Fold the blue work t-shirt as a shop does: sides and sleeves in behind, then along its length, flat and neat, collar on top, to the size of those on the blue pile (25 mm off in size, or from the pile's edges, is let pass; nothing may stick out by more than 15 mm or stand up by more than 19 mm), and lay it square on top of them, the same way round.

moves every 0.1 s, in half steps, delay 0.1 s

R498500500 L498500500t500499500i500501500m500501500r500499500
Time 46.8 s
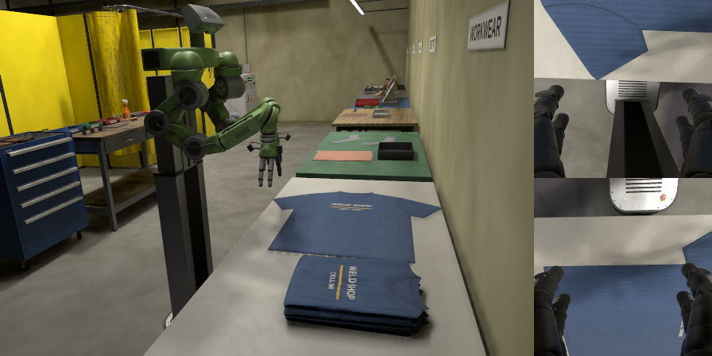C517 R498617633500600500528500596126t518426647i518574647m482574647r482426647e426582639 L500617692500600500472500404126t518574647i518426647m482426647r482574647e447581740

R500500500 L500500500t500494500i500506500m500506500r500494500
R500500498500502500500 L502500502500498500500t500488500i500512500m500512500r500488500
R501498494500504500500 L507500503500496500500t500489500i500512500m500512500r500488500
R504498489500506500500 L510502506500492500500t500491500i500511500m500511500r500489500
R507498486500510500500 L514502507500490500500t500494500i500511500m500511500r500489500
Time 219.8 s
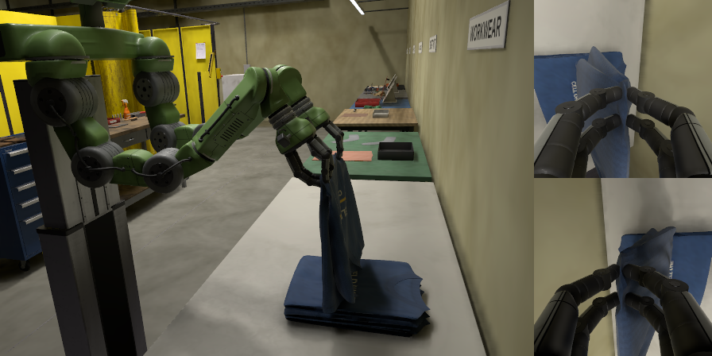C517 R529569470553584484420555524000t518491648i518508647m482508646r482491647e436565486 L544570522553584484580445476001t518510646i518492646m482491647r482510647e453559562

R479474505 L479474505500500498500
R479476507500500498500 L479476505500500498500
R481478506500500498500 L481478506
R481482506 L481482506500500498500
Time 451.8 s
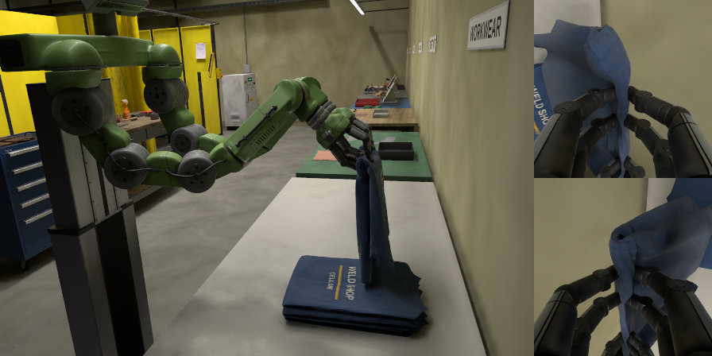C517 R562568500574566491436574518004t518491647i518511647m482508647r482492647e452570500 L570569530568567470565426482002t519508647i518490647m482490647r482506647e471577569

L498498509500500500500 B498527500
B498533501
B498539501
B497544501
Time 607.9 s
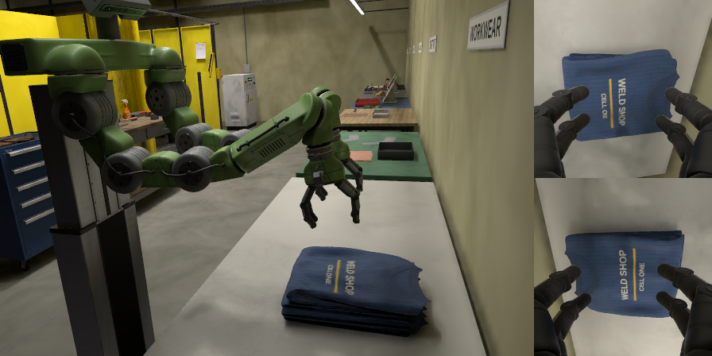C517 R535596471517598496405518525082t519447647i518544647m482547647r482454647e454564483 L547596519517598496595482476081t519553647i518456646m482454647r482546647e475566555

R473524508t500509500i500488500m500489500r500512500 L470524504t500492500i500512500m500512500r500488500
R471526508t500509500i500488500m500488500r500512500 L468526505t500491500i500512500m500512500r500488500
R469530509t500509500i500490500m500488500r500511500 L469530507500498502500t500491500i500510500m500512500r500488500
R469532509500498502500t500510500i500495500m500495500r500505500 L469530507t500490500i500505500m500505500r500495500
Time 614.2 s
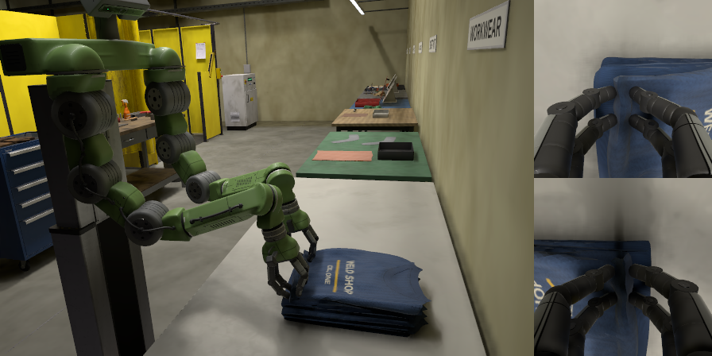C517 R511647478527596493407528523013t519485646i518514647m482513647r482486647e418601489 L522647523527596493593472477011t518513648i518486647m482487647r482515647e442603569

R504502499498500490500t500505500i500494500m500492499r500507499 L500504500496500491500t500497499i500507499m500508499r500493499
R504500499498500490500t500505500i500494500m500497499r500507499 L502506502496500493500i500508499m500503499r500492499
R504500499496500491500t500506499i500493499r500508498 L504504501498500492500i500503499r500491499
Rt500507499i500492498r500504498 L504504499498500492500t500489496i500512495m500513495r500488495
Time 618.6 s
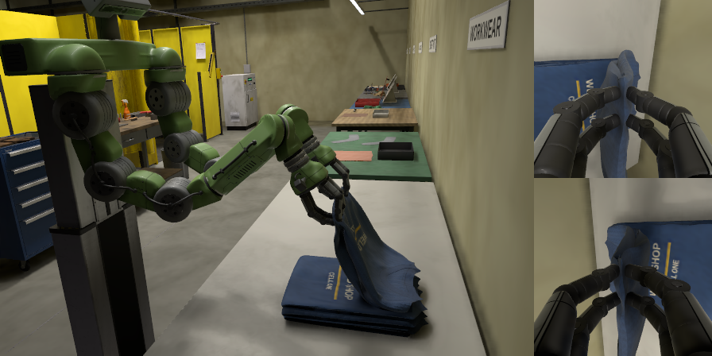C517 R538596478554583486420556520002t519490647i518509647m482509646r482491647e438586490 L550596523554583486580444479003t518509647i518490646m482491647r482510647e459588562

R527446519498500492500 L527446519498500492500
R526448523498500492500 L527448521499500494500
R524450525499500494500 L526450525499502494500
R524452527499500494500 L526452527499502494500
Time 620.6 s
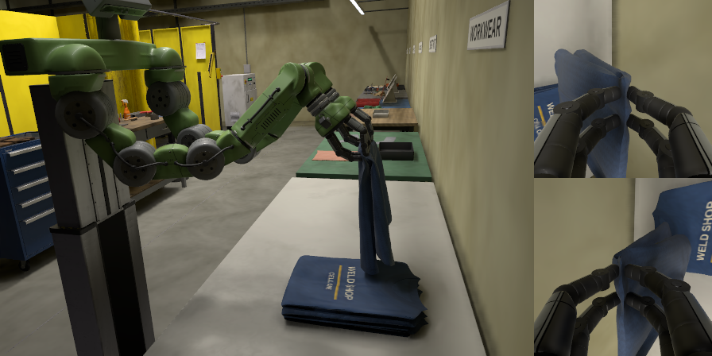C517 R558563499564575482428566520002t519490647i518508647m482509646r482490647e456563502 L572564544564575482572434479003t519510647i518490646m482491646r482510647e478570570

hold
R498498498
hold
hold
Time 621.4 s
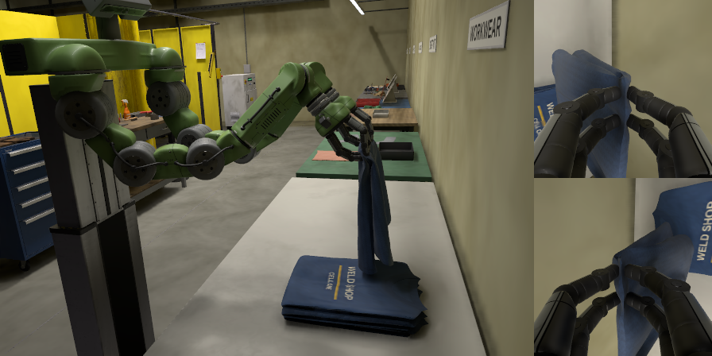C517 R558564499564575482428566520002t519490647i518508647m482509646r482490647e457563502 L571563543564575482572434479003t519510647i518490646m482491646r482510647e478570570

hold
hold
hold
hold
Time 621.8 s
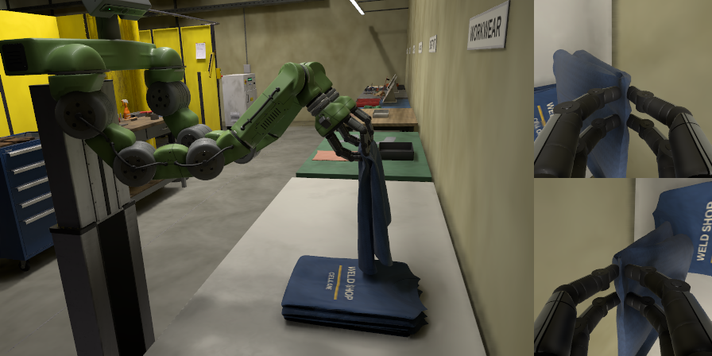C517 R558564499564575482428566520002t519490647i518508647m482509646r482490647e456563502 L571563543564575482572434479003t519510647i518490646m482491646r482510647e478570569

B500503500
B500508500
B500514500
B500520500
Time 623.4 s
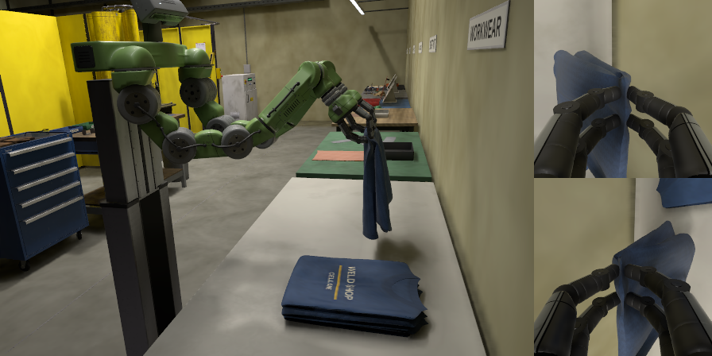C517 R576564556564575482428566520002t519490647i518508647m482509646r482490647e473563556 L588563600564575482572434479003t519510647i518490646m482491646r482510647e494570623

B500566501
B501566501
B501566500
B501564501
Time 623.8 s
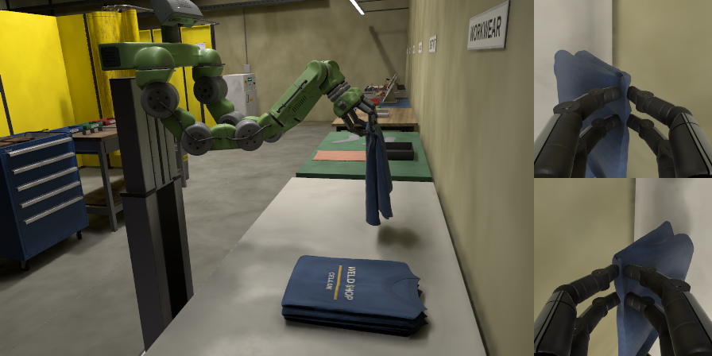C517 R583563584564575482428567519002t519490647i518508647m482509646r482490647e481563582 L596563628564575482572434479003t519510647i518490646m482491646r482510647e501570650

B500562501
B501559501
B501557500
B501554500
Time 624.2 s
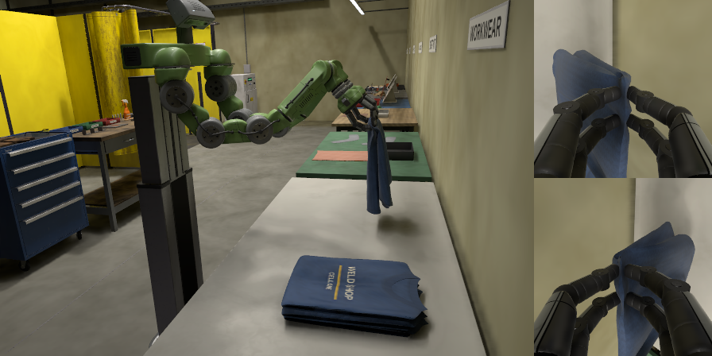C517 R591563609564575482428566519002t519490647i518508647m482509646r482490647e488563608 L604564654564575482572434479003t519510647i518490646m482491646r482510647e509570676

B500550500
B500546501
B500541501
B501536500
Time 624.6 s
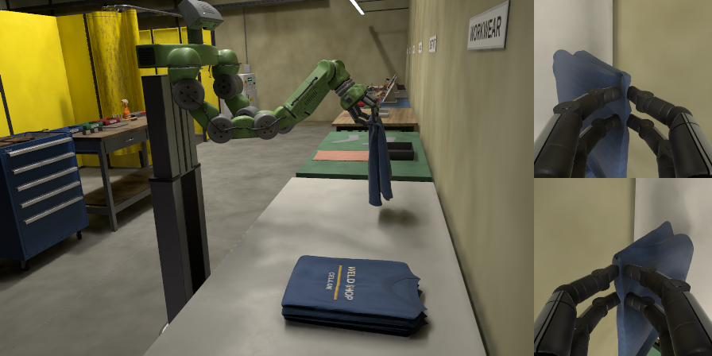C517 R597564629564575482428566519002t519490647i518508647m482509646r482490647e494563629 L610564674564575482572434480003t519510647i518490646m482491646r482510647e515570697

B501531500
B501526500
B500520500
B500513500
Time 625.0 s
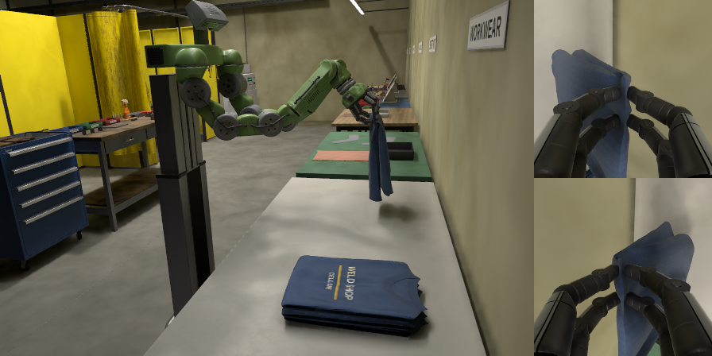C517 R601564641564575482428566519002t519490647i518508647m482509646r482490647e498563642 L613564686564575482572434479003t519510647i518490646m482491646r482510647e519570710

B500507500
hold
hold
hold
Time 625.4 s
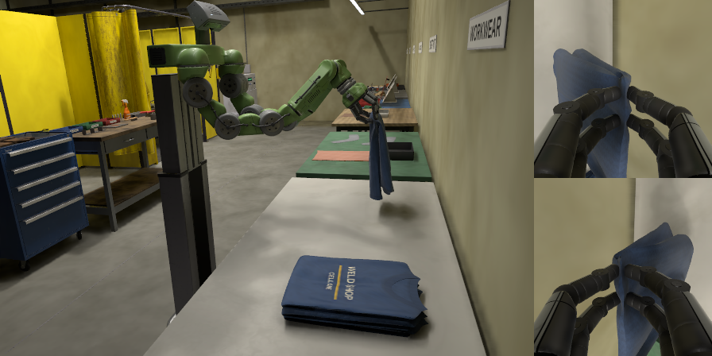C517 R601563644564575482428567519002t519490647i518508647m482509646r482490647e499563645 L614563688564575482572434479003t519510647i518490646m482491646r482510647e520570713

hold
hold
hold
hold
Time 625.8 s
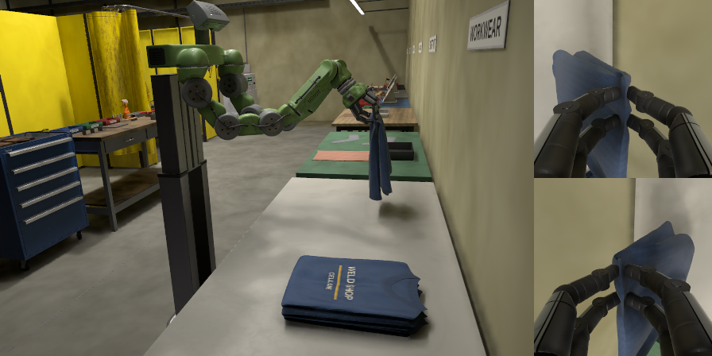C517 R601564643564575483428566519002t519490647i518508647m482509646r482490647e499563645 L614564688564575482572434479003t519510647i518490646m482491646r482510647e520570713

hold
hold
hold
hold
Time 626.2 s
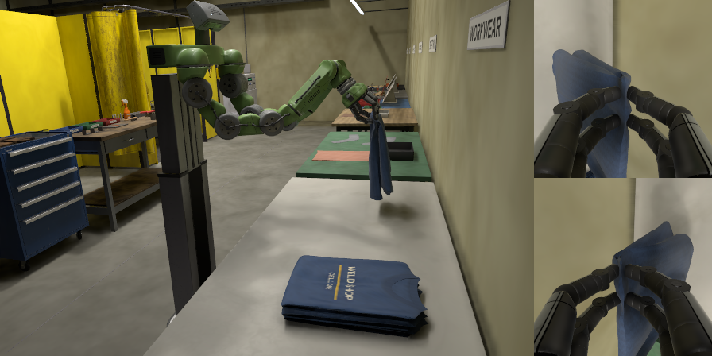C517 R601563644564575483428566519002t519490647i518508647m482509646r482490647e499563645 L614563688564575482572434479003t519510647i518490646m482491646r482510647e520570713

hold
hold
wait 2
R496500499500502500500 L496500501
R496504499 L496504501
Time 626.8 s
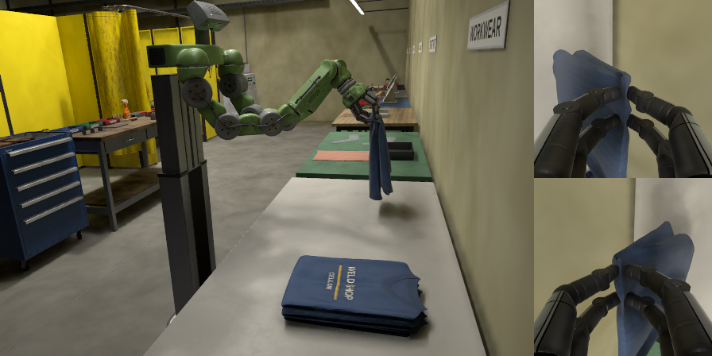C517 R601564644564575482428566519002t519490647i518508647m482509646r482490647e499563645 L614564688564575482572434479003t519510647i518490646m482491646r482510647e520570713

R494510499 L494510501
R494516499 L494514501
R492522502500500498500 L492520502500500498500
R490526502 L490526502
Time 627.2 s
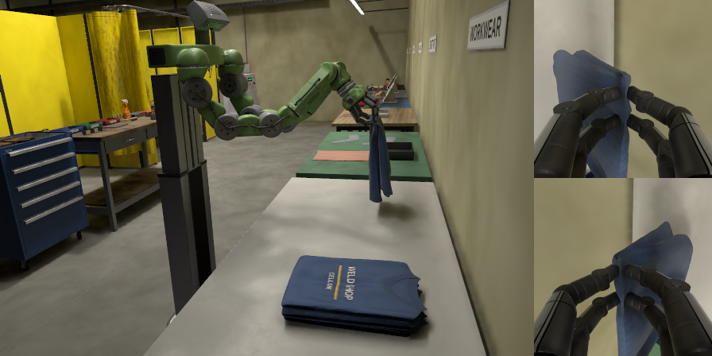C517 R601566644564575482428566520002t519490647i518508647m482509646r482490647e499564646 L613566688564575482572434479003t519510647i518490646m482491646r482510647e519572714

R487532505 L487532505
R485536505 L483534506
R481540506 L479538507
R479542507 L477542507500498498500
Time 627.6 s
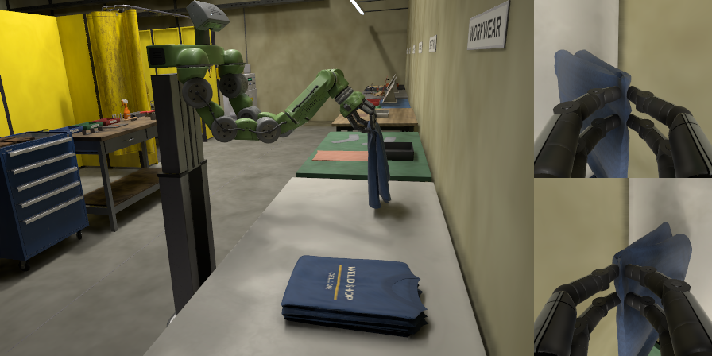C517 R599574645564574482428567520002t519490647i518508647m482509646r482490647e496570646 L611574690564574482572433480003t519510647i518490646m482491646r482510647e515577715

R473544508500498500500 L473544508
R469546507 L465546510500498500500
R459544509 L457544511500498502500
R452542513502498502500 L450544513501500504500
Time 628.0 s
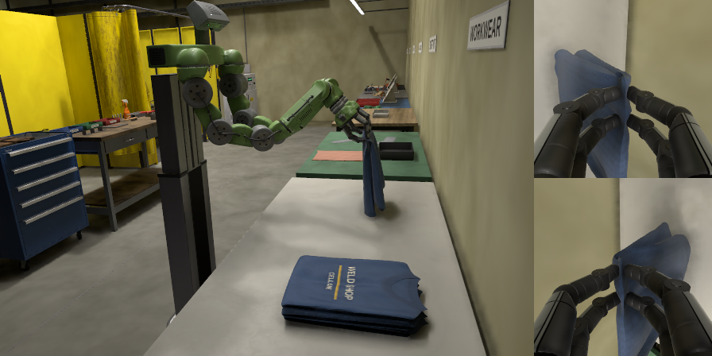C517 R593584647564575482428567519002t519490647i518508647m482509646r482490647e490578646 L605584692565574483572433481003t519510647i518490646m482491646r482510647e508585717

R444538516503498503500 L444538514501500504500
R438534518501500506500 L438532518501500506500
R432528517501500506500 L432528519501500506500
R429526520501500506500 L429526520504500507500
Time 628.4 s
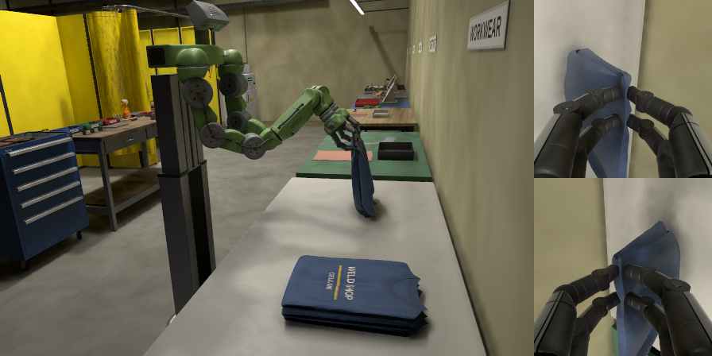C517 R581592650562577484426564520002t519490647i518508647m482509646r482490647e481585646 L593592695562576483574436481003t519510647i518490646m482491646r482510647e498593720

R427528520502500508500 L427526520504500507500
R426530518502500510500 L427530520502500508500
R429536520502500510500 L429538520502500508500
R431544519502500508500 L431544519502500510500
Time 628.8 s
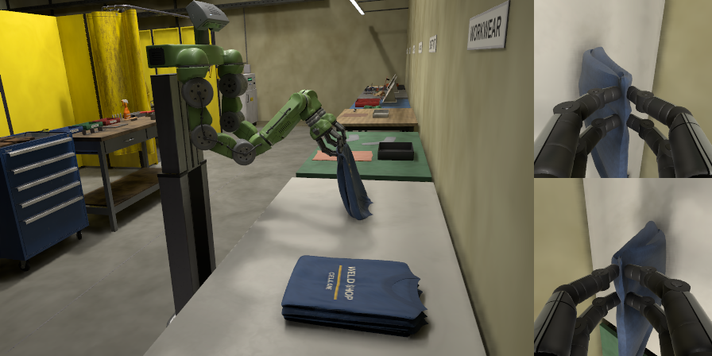C517 R566598655558580485423560520002t519490647i518508647m482509646r482491647e470591646 L578598700559580485577439480003t519510647i518490646m482491646r482510647e486598723

R434550518502500508500 L434550518502500510500
R436556518502500510500 L436556518504500509500
R436558518502500510500 L438558518504500509500
R438558516502500510500 L438558516502500508500
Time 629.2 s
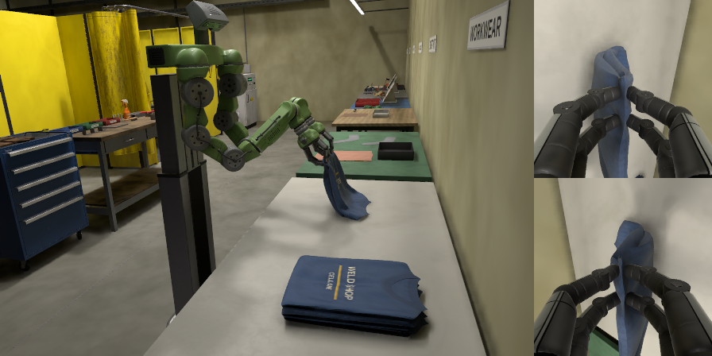C517 R553609659553583486419555521002t519490647i518508647m482509646r482491647e459597645 L564609704553583486581445478003t519509647i518490646m482491646r482510647e472602727

R438558516502500508500 L438558516502500508500
R440558515502500508500 L440558515502500510500
R442558515502500510500 L442558515502500510500
R444558514502500510500 L444558514502500510500
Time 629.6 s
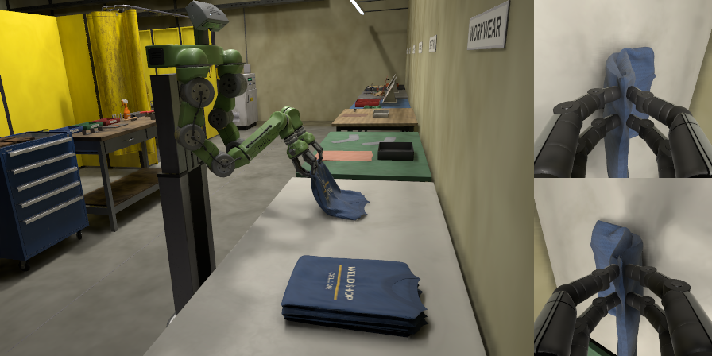C517 R540622662549586487416550522002t519490647i518509647m482509646r482491647e448602642 L552622707548587487584450478003t519509647i518490646m482491646r482510647e458606730

R445558512502500508500 L445556512502500508500
R447556512504500507500 L447554512504500507500
R448552514504500507500 L447552512502500508500
R450550513502500510500 L448550514502500508500
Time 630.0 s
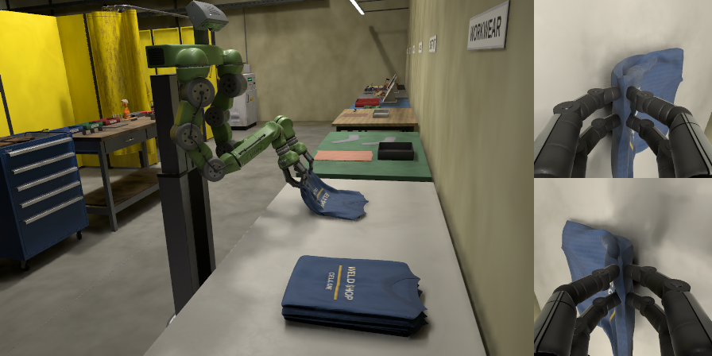C517 R529634665543590489413545523002t519490647i518509647m482510647r482491647e439605639 L541634710543590489587456477003t519509647i518490647m482491647r482510647e445606733

R451546511502500508500 L452548513502500508500
R454544512504500507500 L455544512502500508500
R457542511504500507500 L457540509502500508500
R461538509502500508500 L457538511504500507500
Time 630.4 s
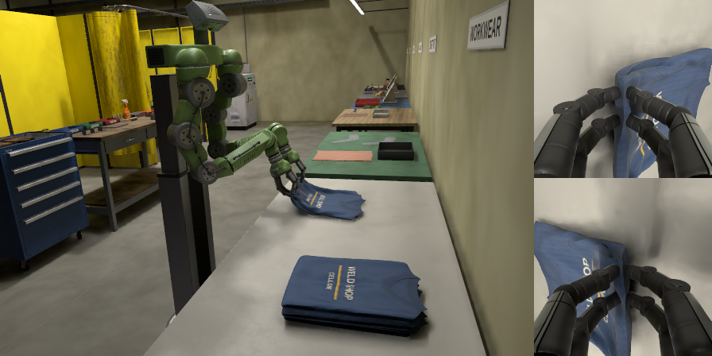C517 R519644668538592490411539524002t519491647i518509647m482510647r482491647e432606635 L531644713538592490589461477003t519509647i518490647m482491647r482510647e435605735

R461534509502500508500m500464477 L461534511501500506500
R463530508501498506500 L465532508501500506500
R469528507501500506500 L469528507501500506500
R473524508503500505500 L471526506501500506500
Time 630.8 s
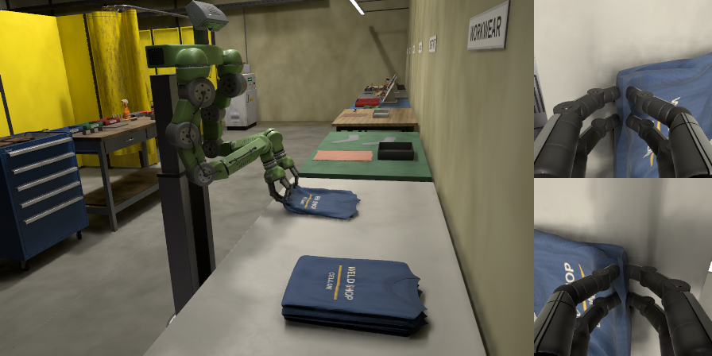C517 R511652670534594491409535523002t519491647i518509647m482510647r482491647e428607632 L523652715534594491591465476003t519509647i518490647m482490647r482509647e428603737

R477520507 L475520506501500506500
R479518505501500504500 L479518505
R482516504 L482514504501500504500
R486512503501500504500 L486510503
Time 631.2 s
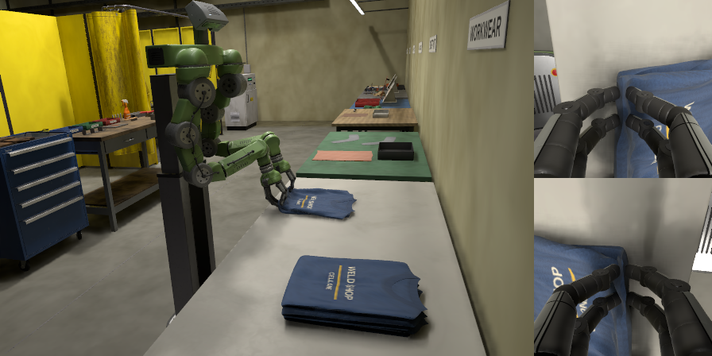C517 R506656671531595492408532524002t519491647i518509647m482510647r482491647e426608631 L518656716531595492592468476003t519509647i518490647m482490647r482509647e424602738

R490506502 L491506504
R494504501 L494504501
L498502500
hold
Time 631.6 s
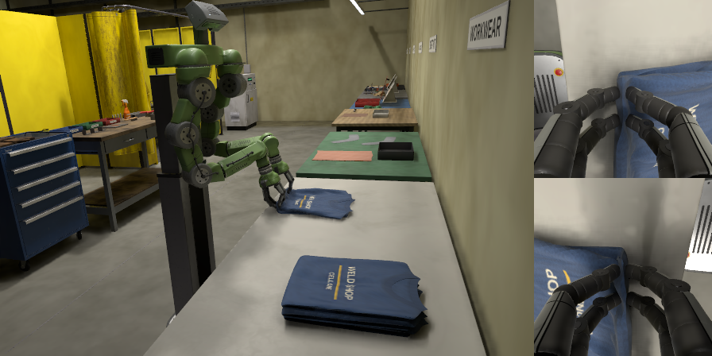C517 R504658672530595492408531524002t519491647i518509647m482510647r482491647e425608630 L516657717530595492592469476003t519509647i518490647m482490647r482509647e422601738

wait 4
R500500500 L500502500
hold
L500500500
hold
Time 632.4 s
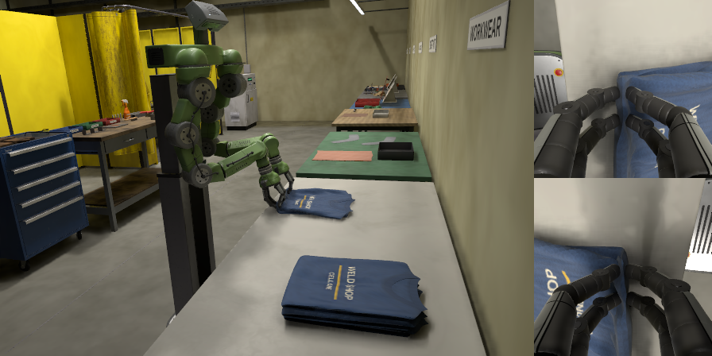C517 R505658672530595492408531524002t519491647i518509647m482510647r482491647e425608630 L516658717530595492592469476003t519509647i518490647m482490647r482509647e422602738

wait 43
Rt500524486i500465477m500465478r500534478 Lt500475486i500534479m500534479r500467479
Rt500511493i500480488m500480488r500519488 Lt500488493i500520489m500520489r500482489
Rt500491499i500505498m500505498r500494498 Lt500509499i500495498m500495498r500506498
Rt500480500i500520500m500519500r500480500 Lt500520500i500481500m500481500r500519500
Rt500479500i500524500m500522500r500477500 Lt500521500i500478500m500477500r500522500
Rt500485501m500519501r500480501 Lt500516500i500481501m500480501r500519501
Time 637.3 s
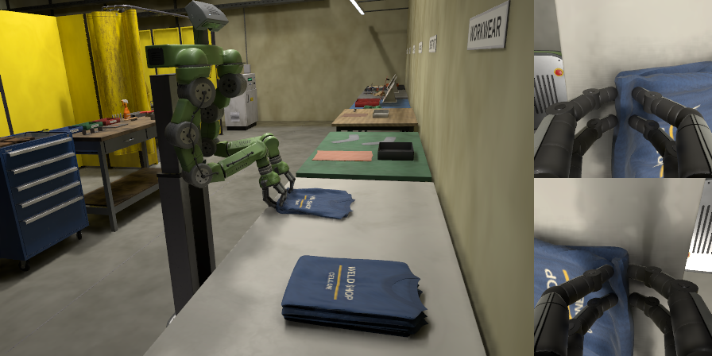C517 R504658672530595492408531524024t519478646i518518646m482519646r482482646e425608630 L516658717530595492592469476024t519521647i518481646m482482646r482519646e422602738

Rt500495500i500508500m500508500r500492500 Lt500505500i500493500m500492500r500508500
Rt500500501m500501500r500499500 Lm500499500r500501500
Rt500501500
R498500500i500499500 L498500500t500499500i500501500
R494500501 L496500501
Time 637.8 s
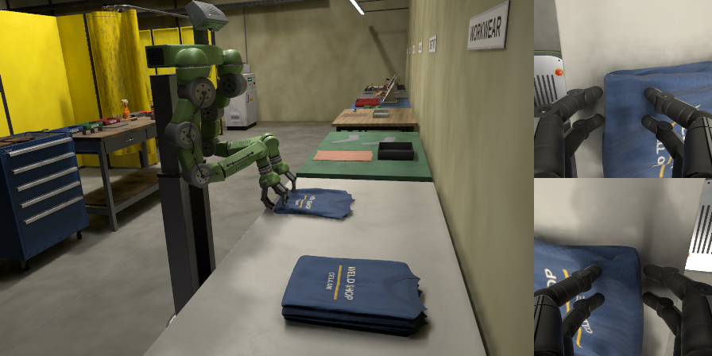C517 R504658672530595492408531524045t519470647i518531646m482530646r482469646e425608630 L516658717530595492592469476045t519531647i518469646m482469646r482531646e422602738

R492498502 L492498502
R490496502 L490496502
R490494502 L490494502
R490490502 L490490502
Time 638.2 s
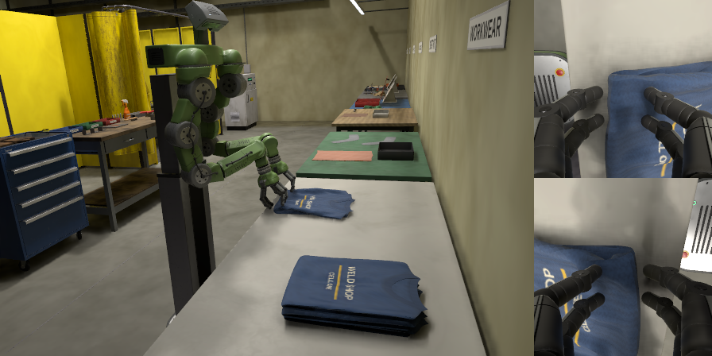C517 R503657672530595492408531524045t519470646i518530646m482530646r482470646e425608629 L515657717530595492592469476044t519530647i518470646m482470646r482530646e421601738

R492486502 L490486502
R494484501 L492484500
R498480500 L498480498
R502476500 L502476500
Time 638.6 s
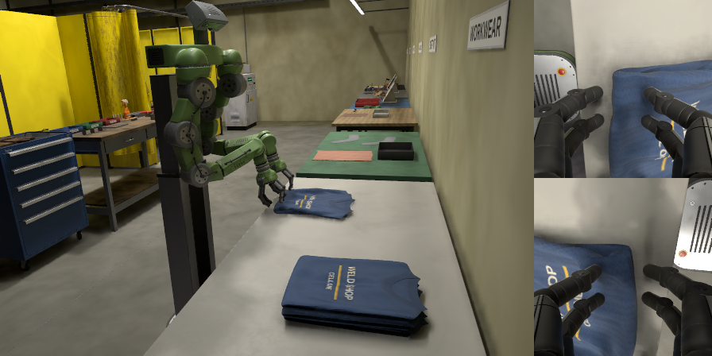C517 R501654673530595492408531524045t519470646i518530646m482530646r482470646e424607629 L513654718530595492592469476044t519530647i518470646m482470646r482530646e419600738

R508472498 L508472498
R509472496 L510472498
L508482498
R502494500
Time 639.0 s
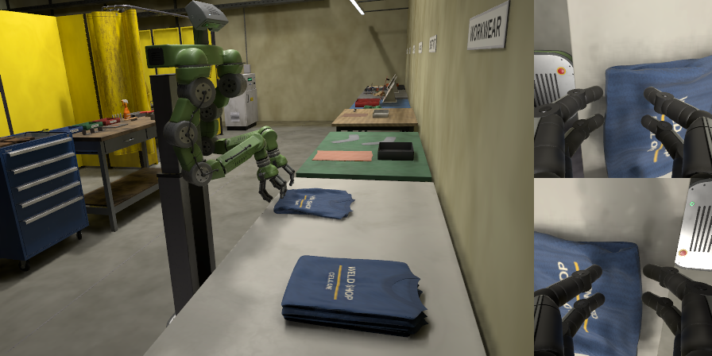C517 R503649672530595492408531524045t519470646i518530646m482530646r482470646e426606630 L515649717530595492592469476044t519530647i518470646m482470646r482530646e421600738

R500500500
hold
R500500498t500503500i500497500m500497500r500503500 L500498498
R501496496t500504499i500494499m500494499r500506499 L502496498502502500500
R503490493498498502500t500501500i500499500m500500501r500500501 L505492495502504502500
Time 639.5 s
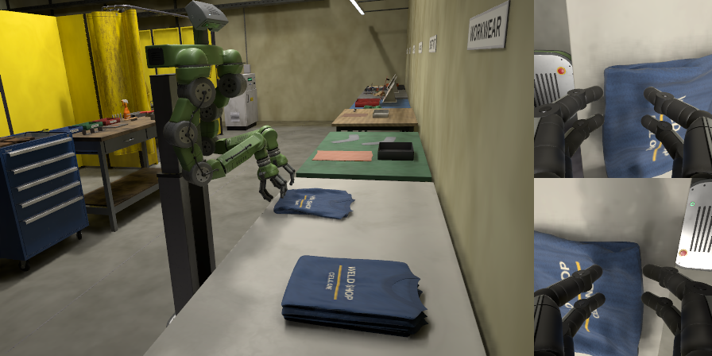C517 R503649672530595492408531524042t519471646i518529646m482529646r482471646e426606630 L515649717530595492592469476044t519530647i518470646m482470646r482530646e422600738

R504482489499496504500t500503500i500496500m500497500r500504500 L508484492503506505500
R506474482499494506500t500509498i500488497m500488497r500512497 L512476489504508507500
R511468475500492510500t500500501i500501500m500499500r500501500 L515470486506512507500
R512462471500488510500t500498501i500503501 L519464484508516508500
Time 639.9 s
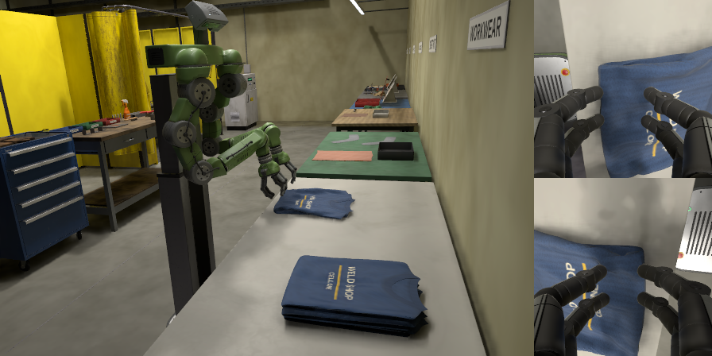C517 R504644669526596493406527521028t519477645i518521645m482522645r482478645e427605631 L517645715526596493592473470044t519530647i518470646m482470646r482530646e427601738

R513460466500486510500 L522462479508520510500
R512462463498486511500 L525466474506522511500
R514472460498486511500 L525476472506522509500
R512482461498484509500m500501500 L527484472506522507500
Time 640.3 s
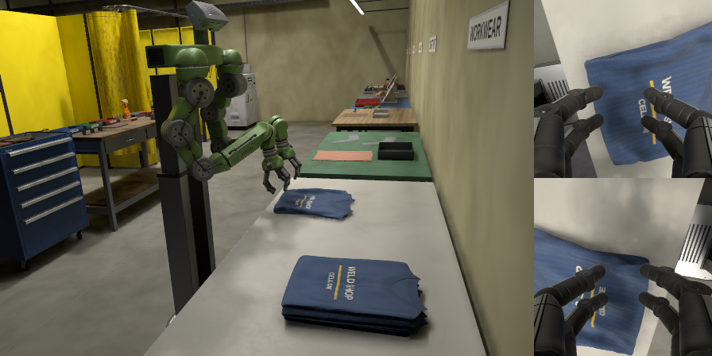C517 R507637662519598495403520512037t519473647i518527647m482526647r482474647e429602634 L522638711519598495588481456044t519530647i518470646m482470646r482530646e439602736

R511492459497484507500 L525492472505522505500
R509496455497482507500 L526498470505524505500
R508496453497482507500 L526500468505526505500
R508496453499480504500 L528500467505526503500
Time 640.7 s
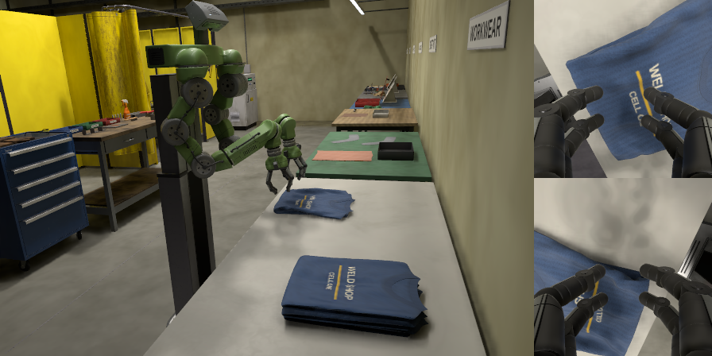C517 R509635653514599496401514499038t519473647i518527647m482527647r482474647e431600635 L527637705514599497579487441044t519530647i518470646m482470646r482530646e450602733

R510496451499480504500 L527500465505526503500
R507498449497480505500 L527500463505526503500
R507498449497478505500 L527500463503526503500
R505498450497478505500 L527500463503528503500
